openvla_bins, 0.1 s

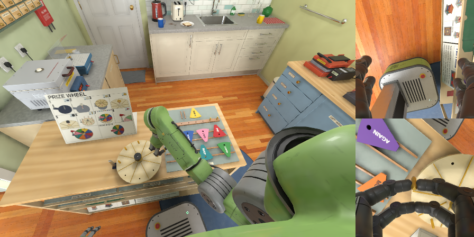R -80 152 692, -2 61 79, -69 56 -45, 3, tips 18 -10 130, 18 9 130, -18 6 129, -18 -6 129. L -433 635 670, -2 62 79, -4 -79 62, 126, tips 18 74 147, 18 -74 147, -18 -74 147, -18 74 147. Base. Head -20 52. Camera 1613, 2 -62 -79

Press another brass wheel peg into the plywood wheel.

116 140 122 128 128 128 0 128 128 128 128 128 128 128 128 128 128 128 128 128 128 128 128 128 128 255 128 128 128 128 128 128 128 128 128 128 128 128 128 128 128 128 128
